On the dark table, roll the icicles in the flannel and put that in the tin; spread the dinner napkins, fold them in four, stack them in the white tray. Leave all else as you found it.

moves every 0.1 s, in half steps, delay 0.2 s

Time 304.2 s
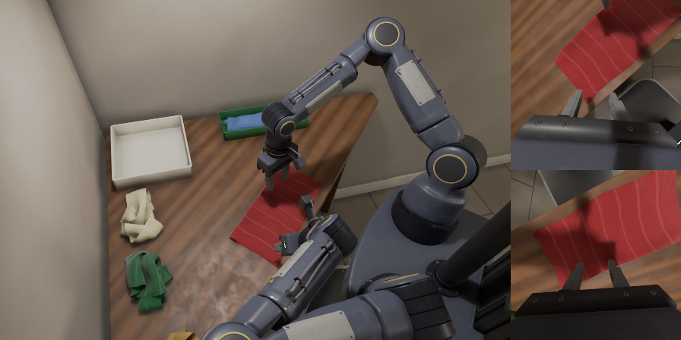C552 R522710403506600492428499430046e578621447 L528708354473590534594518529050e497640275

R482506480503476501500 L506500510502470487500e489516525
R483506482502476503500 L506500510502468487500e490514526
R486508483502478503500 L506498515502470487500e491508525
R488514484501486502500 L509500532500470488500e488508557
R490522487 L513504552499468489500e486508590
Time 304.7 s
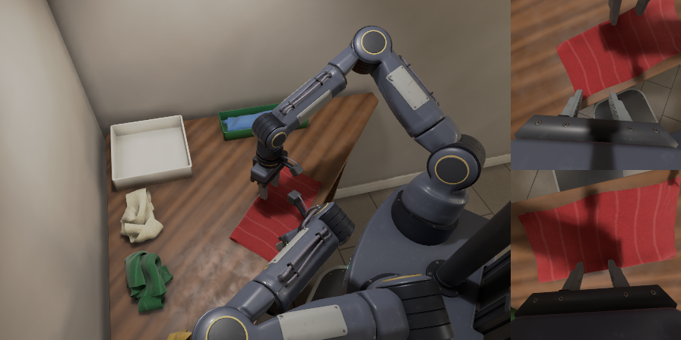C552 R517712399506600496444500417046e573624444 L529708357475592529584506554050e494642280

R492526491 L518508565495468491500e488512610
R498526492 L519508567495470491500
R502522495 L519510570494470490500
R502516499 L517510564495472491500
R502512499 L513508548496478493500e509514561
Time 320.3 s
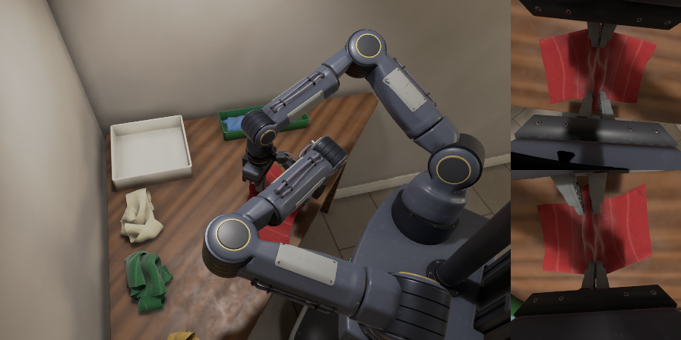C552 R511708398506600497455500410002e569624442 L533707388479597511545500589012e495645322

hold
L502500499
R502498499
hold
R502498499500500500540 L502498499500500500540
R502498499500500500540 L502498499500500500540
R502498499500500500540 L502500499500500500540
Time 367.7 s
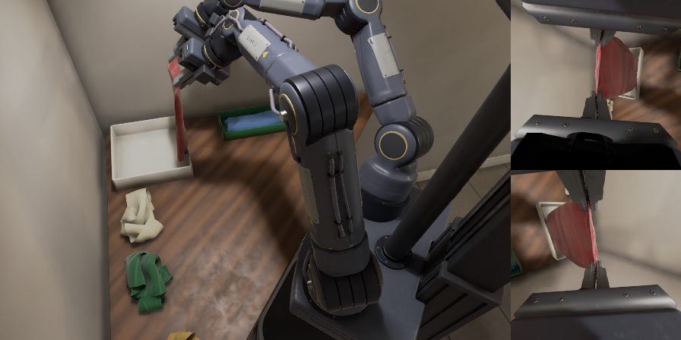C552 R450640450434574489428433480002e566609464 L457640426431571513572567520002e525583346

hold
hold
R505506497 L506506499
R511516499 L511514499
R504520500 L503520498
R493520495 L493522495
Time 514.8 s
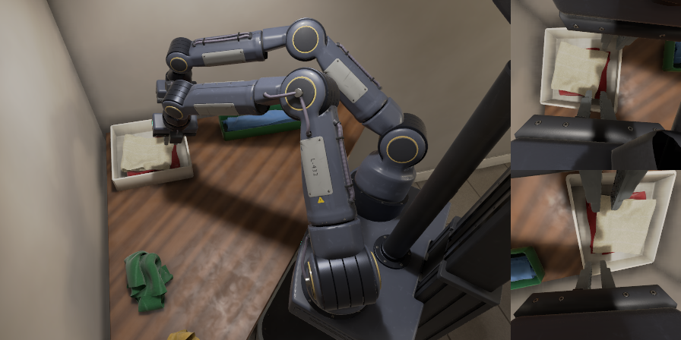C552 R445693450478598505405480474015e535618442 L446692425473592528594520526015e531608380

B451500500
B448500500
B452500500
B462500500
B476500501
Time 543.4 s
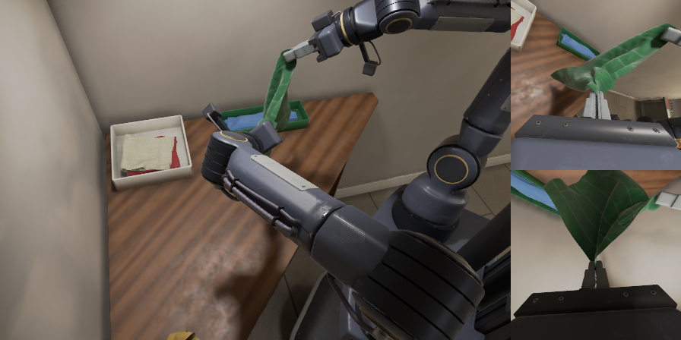C552 R520612419425560526462492408002e643578409 L511640382530559575577438518002e542583281

R504494503511496503500 L506504503505504504500
hold
L502498499500500500500
hold
hold
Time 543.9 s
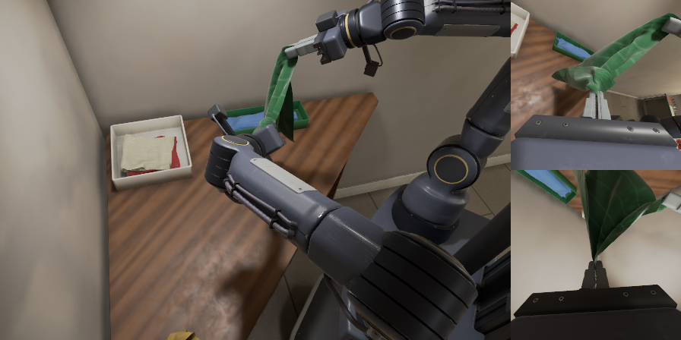C552 R520611419422556528466500406002e644578407 L512641384530557576579440514002e541583281

hold
hold
hold
hold
hold
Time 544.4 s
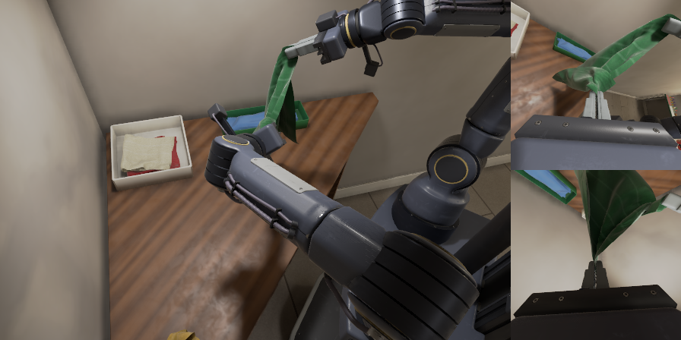C552 R520611419422556528466500406002e645578407 L512641384530558576579440514002e541583281

hold
hold
hold
hold
hold
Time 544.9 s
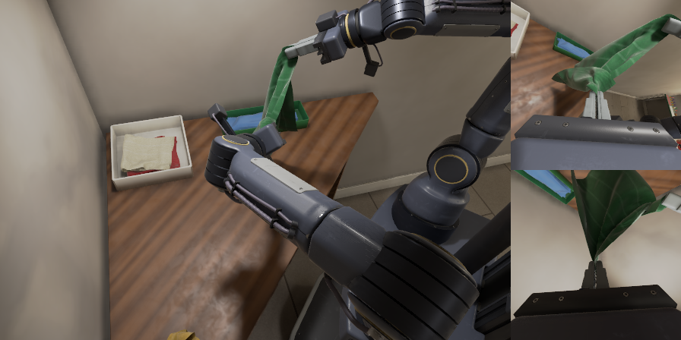C552 R520611419422556528466500406002e645578407 L512641384530558576579440514002e541583281

hold
hold
hold
hold
hold
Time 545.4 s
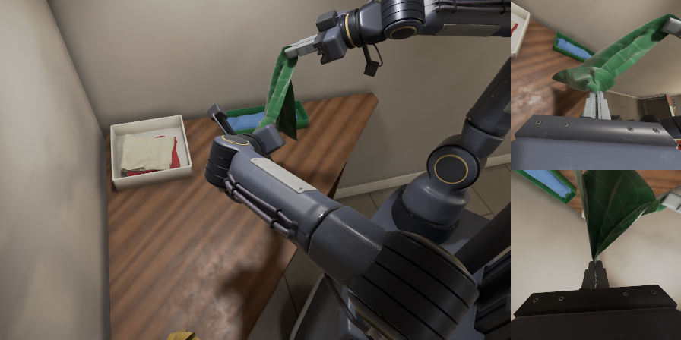C552 R520611419422556528466500406002e645578407 L512641384530558576579440514002e541583281

hold
hold
hold
hold
L502500499500500500534
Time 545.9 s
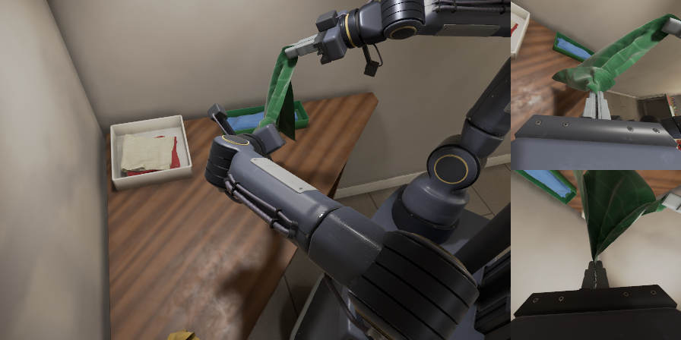C552 R520611419422556528466500406002e645578407 L512641384530558576579440514002e541583281

hold
hold
hold
hold
hold
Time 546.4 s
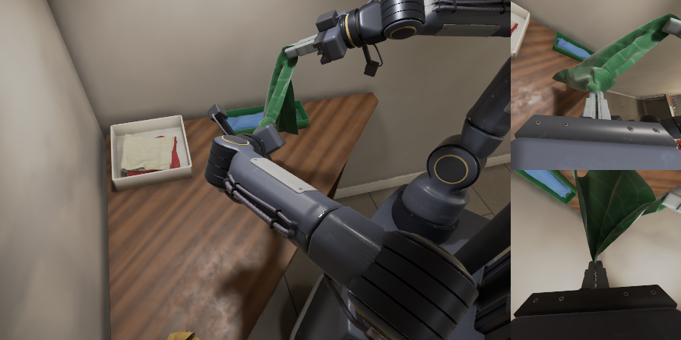C552 R520611419422556528466500406002e645578407 L512641384530557576579440514013e541583281

hold
hold
hold
hold
hold
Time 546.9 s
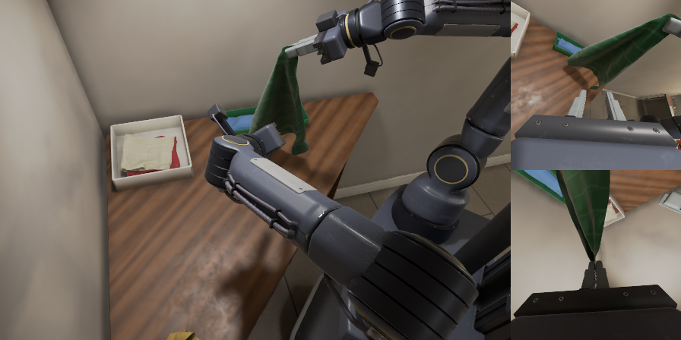C552 R520611419422556528466500406002e645578407 L512641384530558576579440514036e541583281

hold
L503500498501500502500
L502506495506504503500
L499514487513508507500
L497526479519512510500
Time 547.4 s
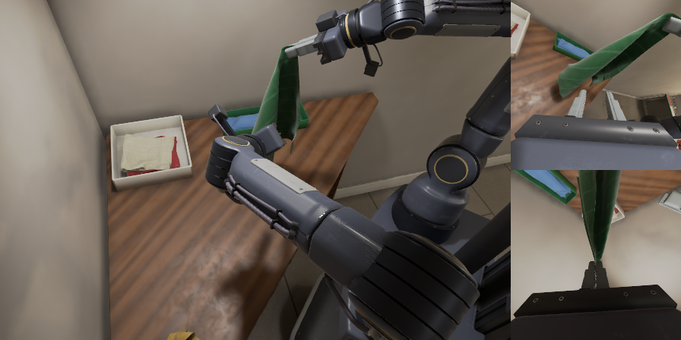C552 R521611419422556528466500406002e645578407 L512642383530556577580441512036e541583281

L496532477524514514500
L498538480527514515500
L502540483528514514500
L504538491529510516500
L507538496529508518500
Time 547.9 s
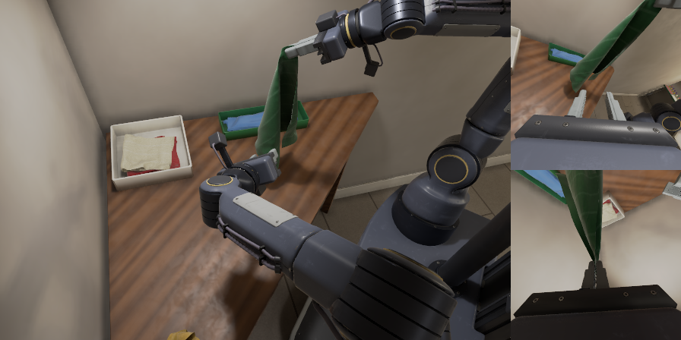C552 R520611419422556528466500406002e644578407 L511651378535542584586450489036e535587277

L507540501529508518500
L509540504529508518500
L510542506530508517500
L510542506529508516500
L511544503530508517500
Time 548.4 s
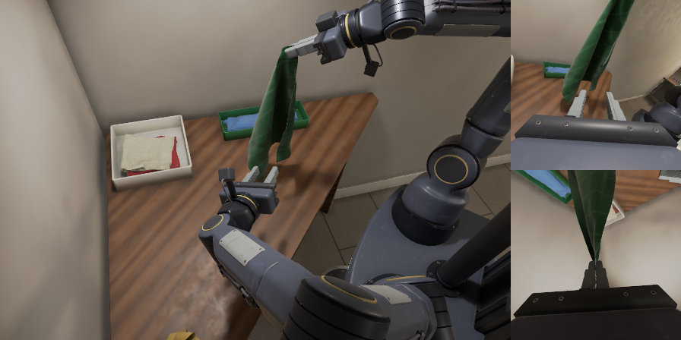C552 R520611419422556528466500406002e645578407 L512663379536523590591471471036e521599274

L509540504529506518500
L510540506528506517500
L510536506525506516500
L508528502518506513500
L505518502514504508500
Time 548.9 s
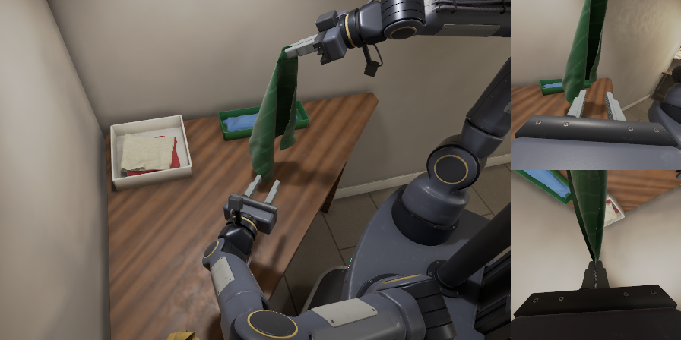C552 R520611419422556528466500406002e645578407 L515674380540504592592494460036e506619271

L503508501
hold
hold
hold
hold
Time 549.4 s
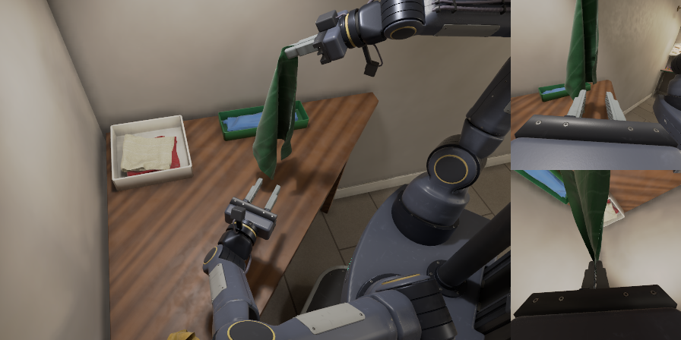C552 R520611419422556528466500406002e645578407 L515677380541500591591500459036e504624271

L503498501
hold
hold
hold
hold
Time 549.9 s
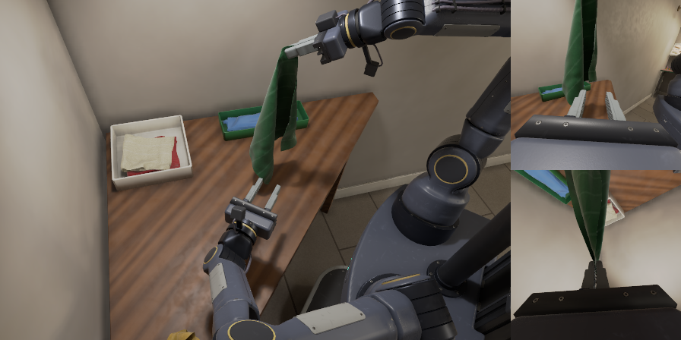C552 R520611419422556528466500406002e645578407 L515677380541500591591500459036e504624271

hold
hold
hold
hold
hold
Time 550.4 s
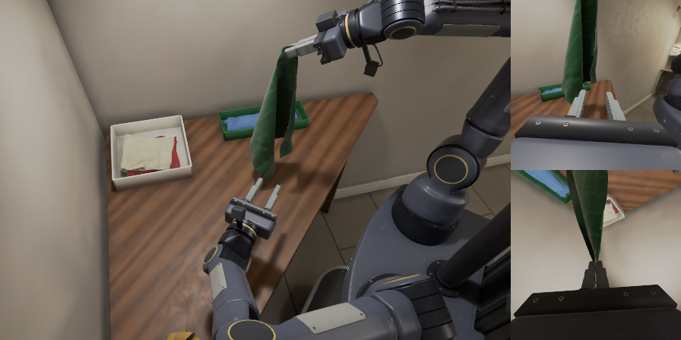C552 R520611419422556528466500406002e645578407 L515677380541500591591500459036e504624271

hold
hold
hold
hold
hold
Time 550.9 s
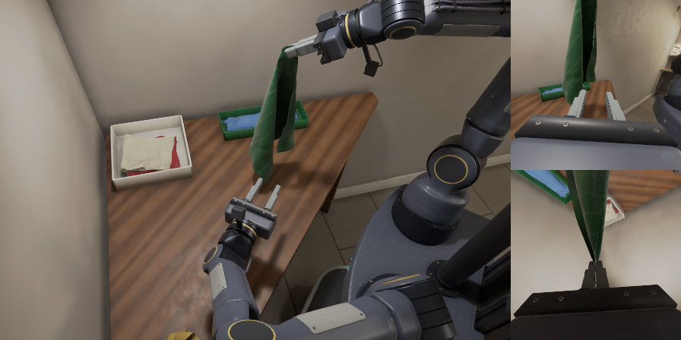C552 R520611419422556528466500406002e645578407 L515677380541500591591500459036e504624271

hold
hold
hold
hold
hold
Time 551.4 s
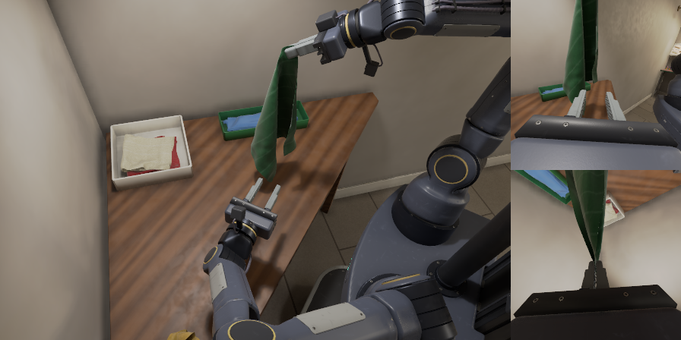C552 R520611419422556528466500406002e645578407 L515677380541500591591500459036e504624271

hold
hold
hold
hold
hold
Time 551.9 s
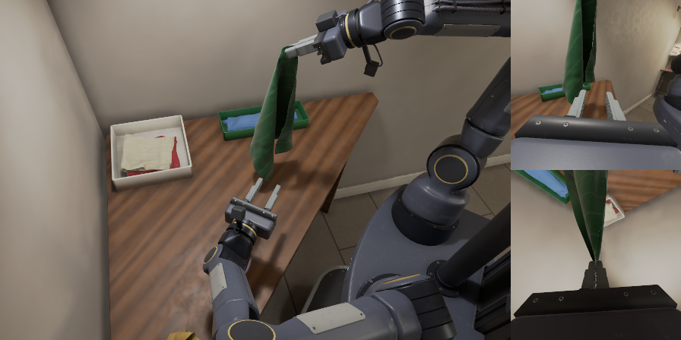C552 R520611419422556528466500406002e645578407 L515677380541500591591500459036e504624271

hold
hold
hold
hold
hold
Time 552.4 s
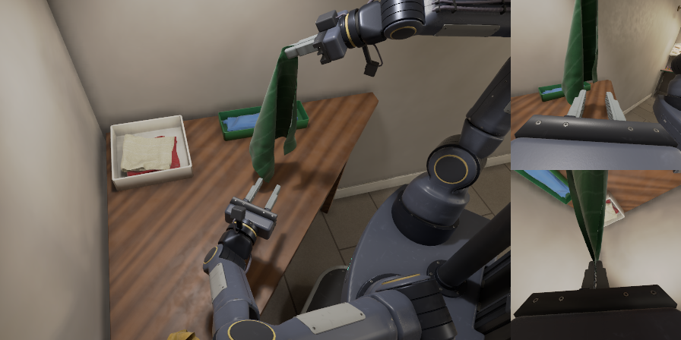C552 R520611419422556528466500406002e645578407 L515677380541500591591500459036e504624271

hold
hold
hold
hold
hold
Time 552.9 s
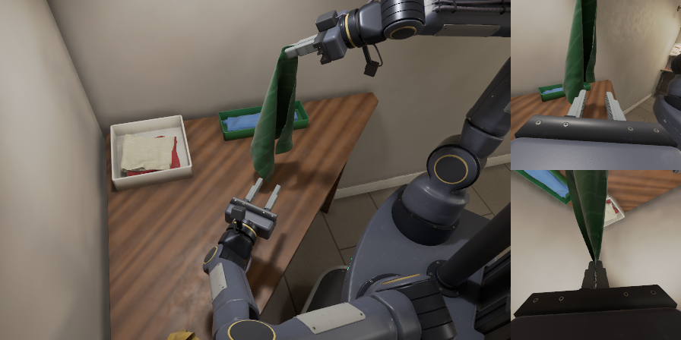C552 R520611419422556528466500406002e645578407 L515677380541500591591500459036e504624271

hold
hold
hold
hold
L508500514500500500496
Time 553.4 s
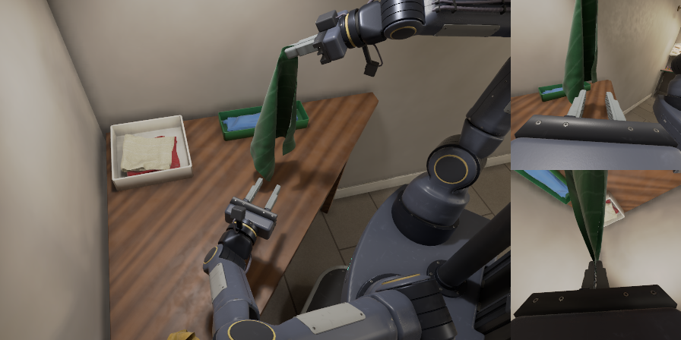C552 R520611419422556528466500406002e645578407 L515677380541500591591500459036e504624271

L513500532
L519500547500502500500
L522502556
L524502560
L524502555498502501500
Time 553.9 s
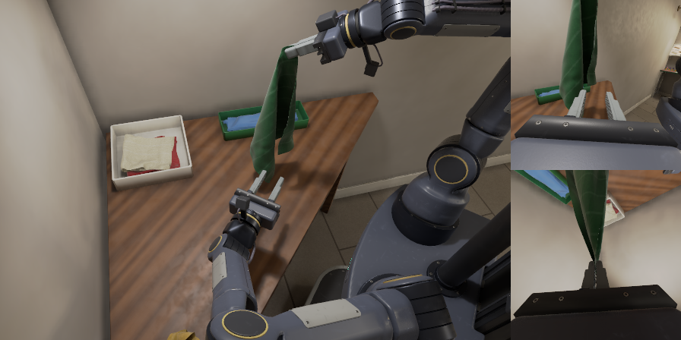C552 R520611419422556528466500406002e645578407 L518677388542500591591500458032e501627275

L519500542
L515498531
L515500526
L515500526500500500497
L515500526
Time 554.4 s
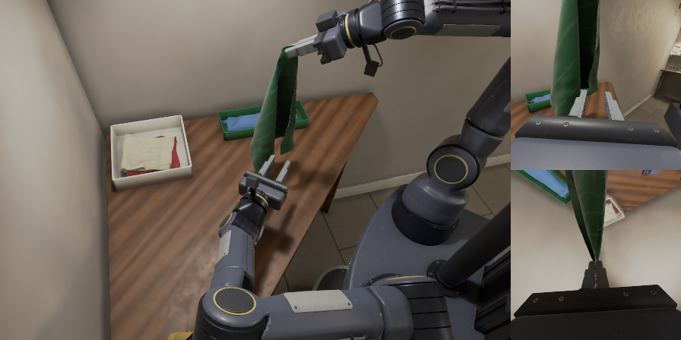C552 R520611419422556528466500406002e645578407 L523678402543500590590500457032e496632285

L514498524
L515498526
L514498524
L513498523
L512498518
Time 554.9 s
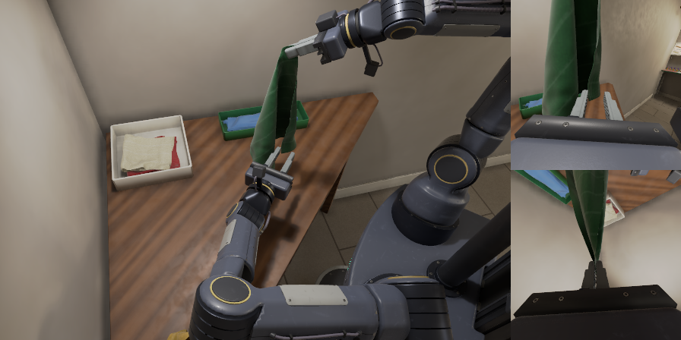C552 R520611419422556528466500406002e645578407 L527678409543500590590499457029e495636290

L509500511
hold
hold
hold
hold
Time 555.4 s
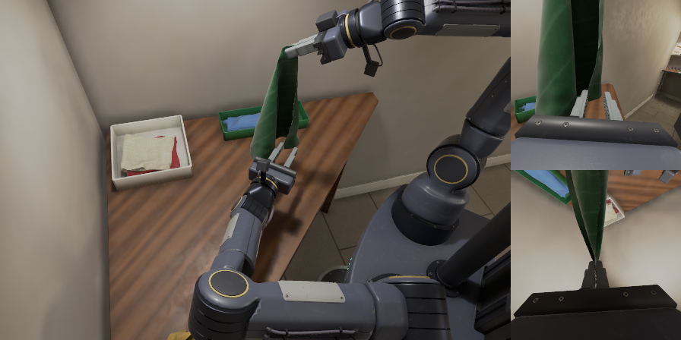C552 R520611419422556528466500406002e645578407 L528678412543500590590499457029e494637293

L502498499
hold
L500498496500500500517
L493498488
L489500481
L488500479
L488498482
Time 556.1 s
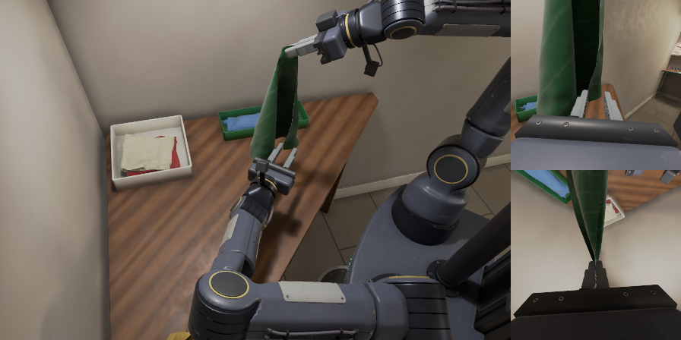C552 R520611419422556528466500406002e645578407 L528678411543500590590499457029e494636292

L489498483
L492498486
hold
hold
hold
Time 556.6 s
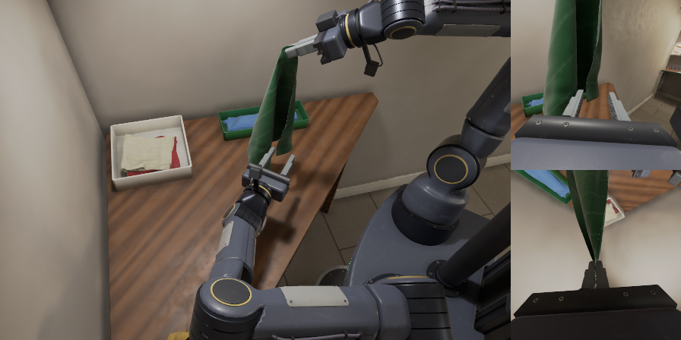C552 R520611419422556528466500406002e645578407 L524678406543500590590499457046e495634288

hold
hold
hold
hold
L502500499
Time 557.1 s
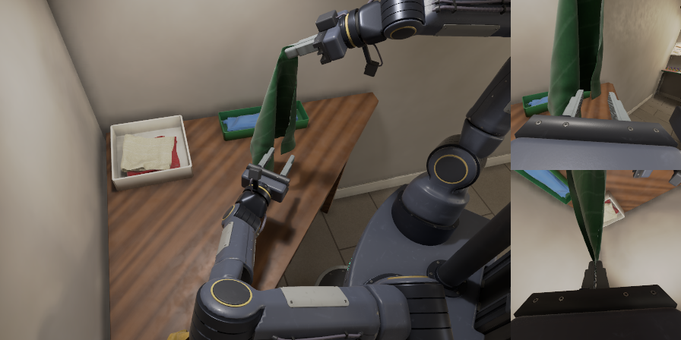C552 R520611419422556528466500406002e645578407 L524678406543500590590499457046e495634288

hold
hold
hold
hold
hold
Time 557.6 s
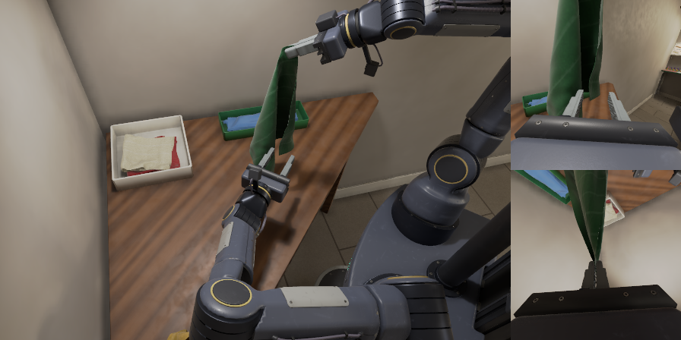C552 R520611419422556528466500406002e645578407 L524678406543500590590499457046e495634288

hold
hold
hold
hold
hold
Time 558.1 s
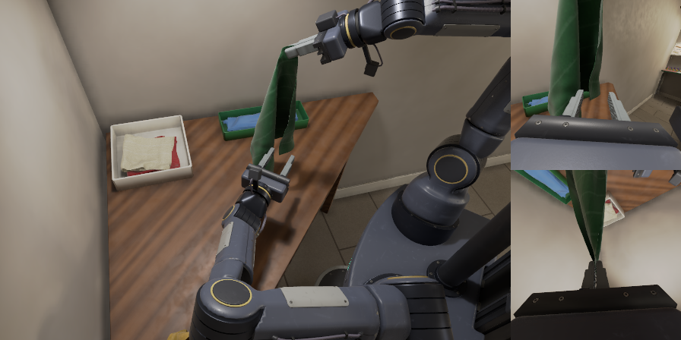C552 R520611419422556528466500406002e645578407 L524678406543500590590499457046e495634288

hold
hold
hold
hold
hold
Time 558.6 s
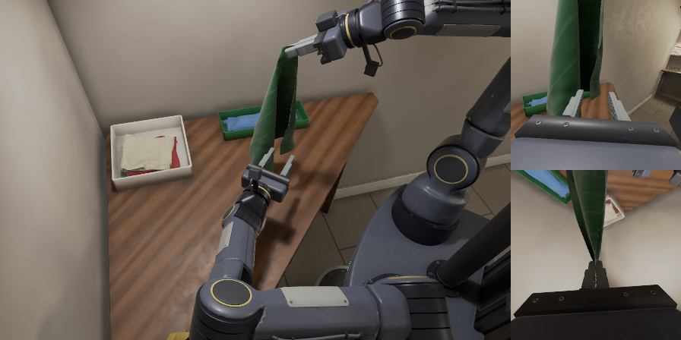C552 R520611419422556528466500406002e645578407 L524678406543500590590499457046e495634288

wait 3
L504498507
L507498512
L509496516
L507496517
L507498517
L508498514
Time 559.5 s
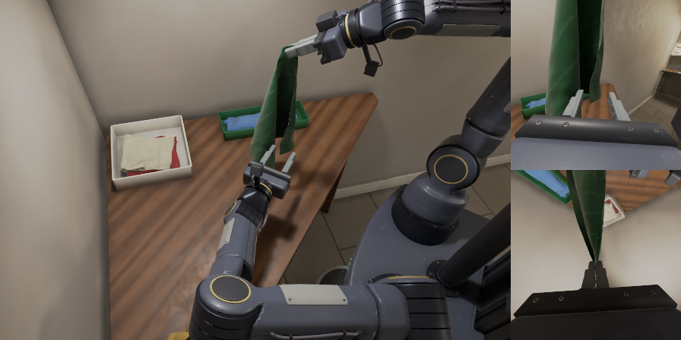C552 R520611419422556528466500406002e645578407 L525678409543500590590499457046e495635290

hold
hold
L502498499
hold
hold
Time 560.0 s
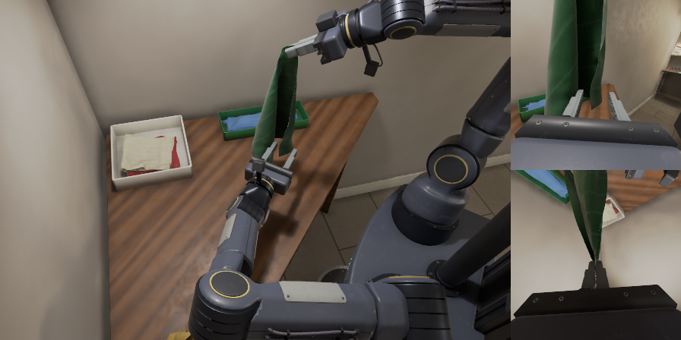C552 R520611419422556528466500406002e645578407 L526678411543500590590499457046e494636292

hold
hold
hold
hold
hold
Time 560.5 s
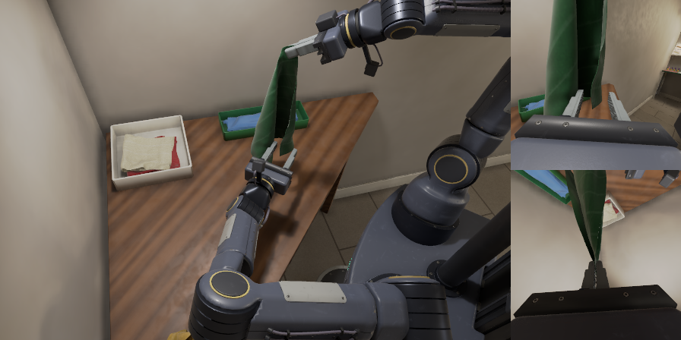C552 R520611419422556528466500406002e645578407 L526677411543500590590499457046e494636292

hold
L502498499501500502496
hold
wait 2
L502500499500500500496
L502500499500500500496
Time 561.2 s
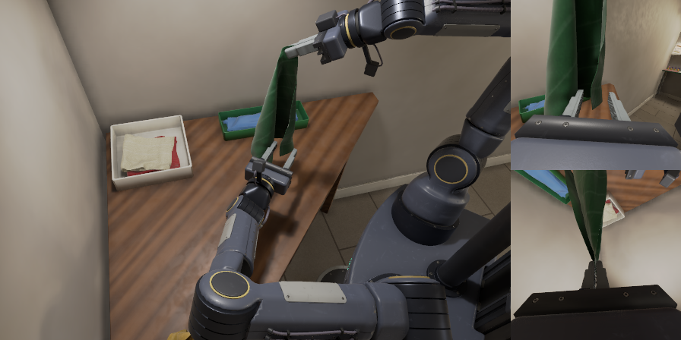C552 R520611419422556528466500406002e645578407 L526677411543500590590500457044e494636292

L502498499500500500496
L502498499500500500496
L502498499500500500496
L502500499500500500496
L502500499500500500496
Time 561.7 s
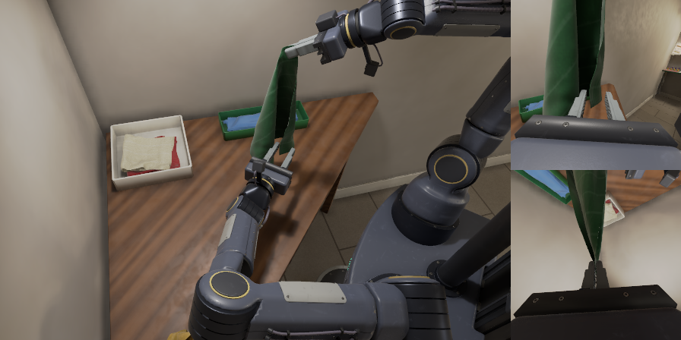C552 R520611419422556528466500406002e645578407 L526677411543500590590500457034e494636292

L502498499500500500496
L502498499500500500496
L502498499500500500496
L502498499500500500496
L502498499500500500496
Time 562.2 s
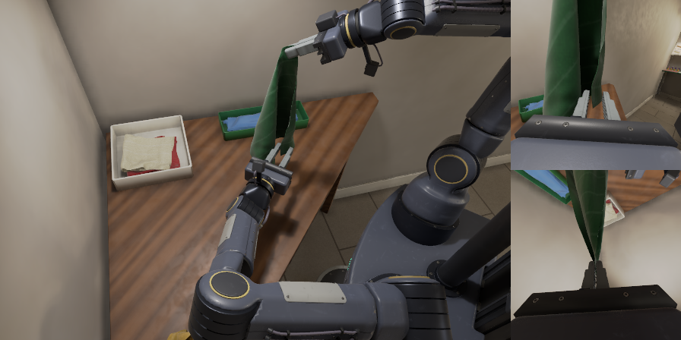C552 R520611419422556528466500406002e645578407 L526677411543500590590500457024e494636292

L503500501500500500496
L503500501500500500496
L500498500500500500496
L502498499500500500496
L502498499500500500497
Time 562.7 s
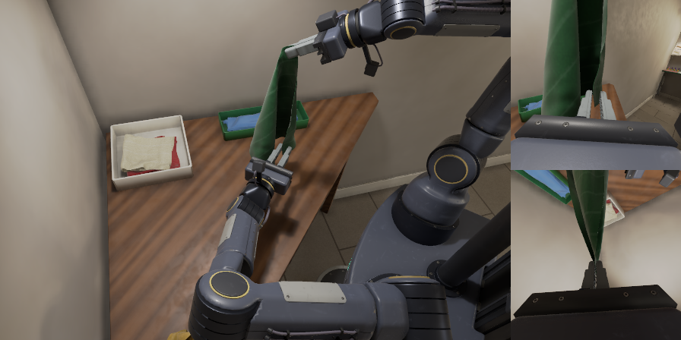C552 R520611419422556528466500406002e645578407 L526678411543500590590499457014e494636292

L502498499500500500497
hold
L502500499501500502497
hold
hold
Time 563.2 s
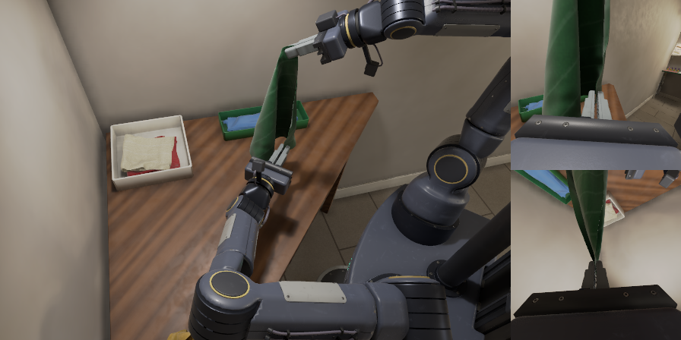C552 R520611419422556528466500406002e645578407 L526677411543500590590499457004e494636292

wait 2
L502498499500500500505
R503500498497500499500 L502498495498500501500
R505500497493504499500 L499496487495500503500
R508500498487510498500 L495492475491500505500
R511504499479514496500 L489488465485502506500
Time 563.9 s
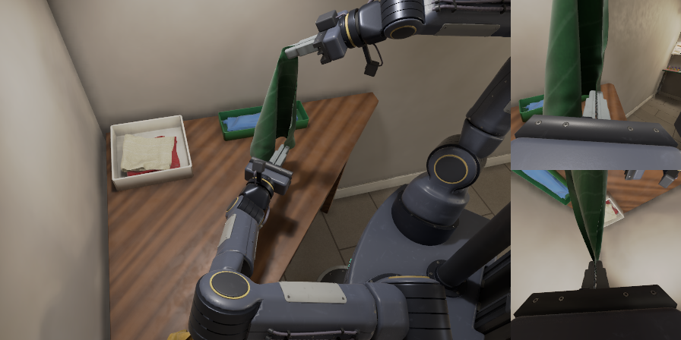C552 R521611419422557527466498406002e645578407 L526677410543501590590500457002e494636292

R512506498474518494500 L488486458482502508500e535418485
R513506499472518495500 L490486457483502510500e540420485
R513504499472518495500 L489486456483502510500e542426486
R514506497472520495500 L491486455482502508500
R514506497472520495500 L491486455483502510500
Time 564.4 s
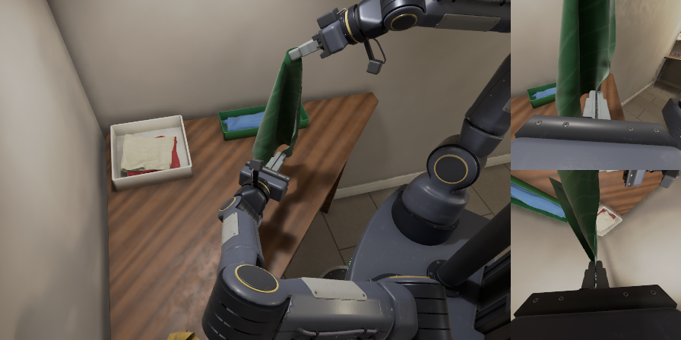C552 R524613419430567524450478416002e643578408 L522674399543520588590500456002e504614286

R514506497472520495500 L489486456483502510500
R514506497472520495500 L490482457482502508500
R514508497472518495500 L491480459480502509500
R515510498474520494500 L492482461481504511500
R517510497475522491500 L493482463481502511500
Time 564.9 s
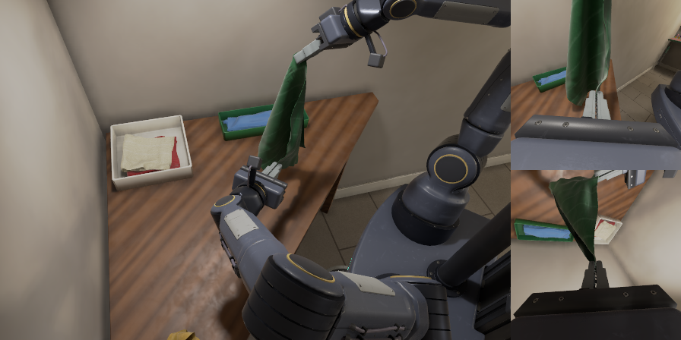C552 R527615418437575519436462434002e642578409 L519670388542537583589500455002e515601283

R516510496476522490500 L493480463481502511500
R516510496478522489500 L493478463481502511500
R516510496477522488500 L492478465481502511500
R516512496477522488500 L492476465481502511500
R516512496478522489500 L495474466481502511500
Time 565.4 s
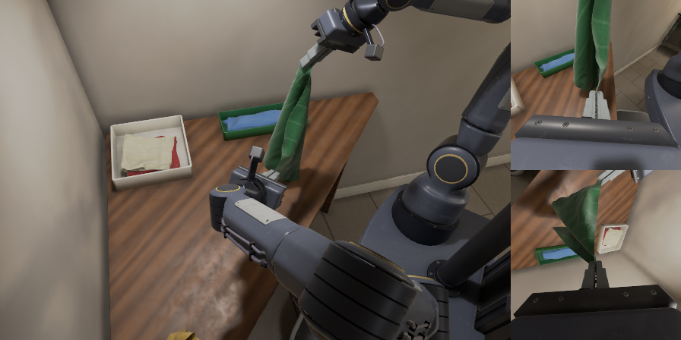C552 R530618418447584512420456459002e640578411 L517665377539555574588500453002e530589281

R518512495476522490500 L496474468481502511500
R518512495475522489500 L495474471479502512500
R516514496477522488500 L496472472479502512500
R516514496477524488500 L496468472479502512500
R518512495480524488500 L498468471481502511500
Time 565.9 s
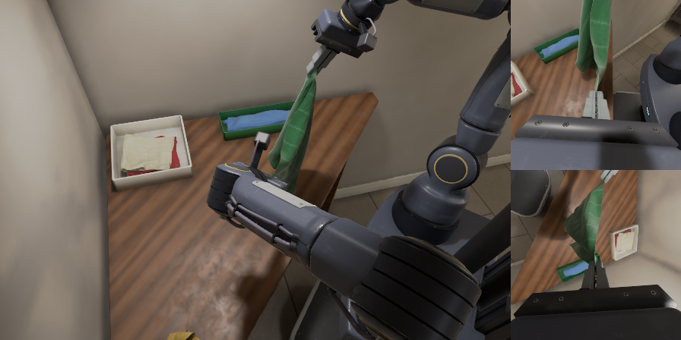C552 R534622416458591502410459487002e637579414 L515658369533572561588500452002e541583280

R519514494481524486500 L499466473479502512500
R519516494482524485500 L500462475477500513500
R519516494484524484500 L500458479477500513500
R521514493486524483500 L500458479477500513500
R519514494483524482500 L501458481477502513500
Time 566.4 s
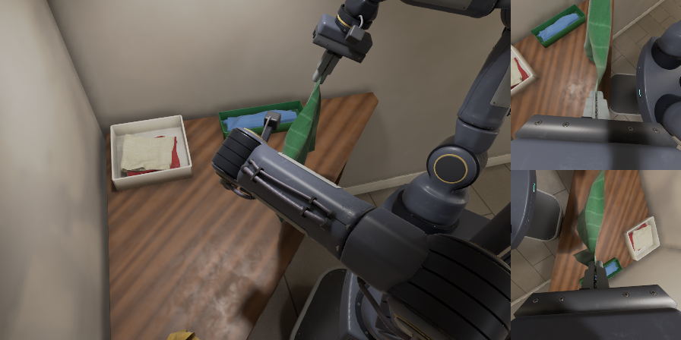C552 R539626415471596492405473518002e634579416 L513647361523588542587501451002e550580279

R518514492483524482500 L502456483477502513500
R518514492484526484500 L501456486477500513500
R519514494486524483500 L503458485477500513500
R518512495487520484500 L503464485481500511500
R513508495490514490500 L501474490488500507500
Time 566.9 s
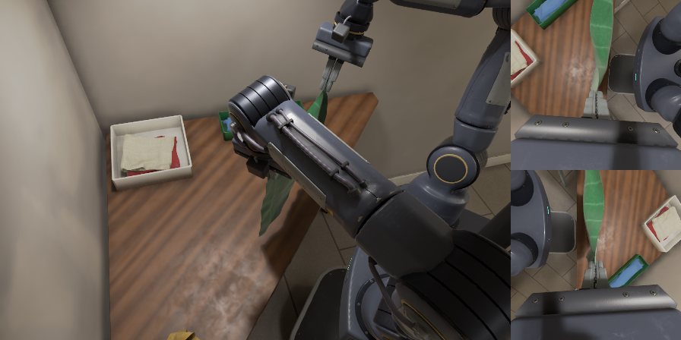C552 R544630413483597484409491541002e632580418 L513636357513596524587501451002e552579279

R509504495494510494500 L502484495491500505500
L503494496
hold
hold
hold
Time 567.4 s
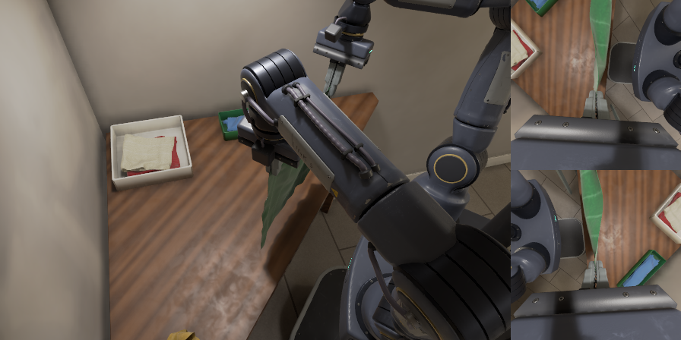C552 R546632413489597479413500550002e631580419 L513632355508599515587500451002e551579281

hold
hold
hold
hold
hold
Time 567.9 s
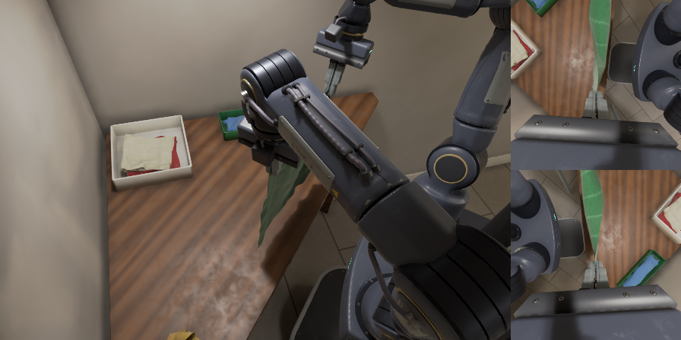C552 R546632413489597479413500549002e631580419 L513632355508599515587500451002e551579281

hold
hold
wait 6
R517502490 L516502491
R535506481 L532506480
R556510469498500501500 L555510467498502501500
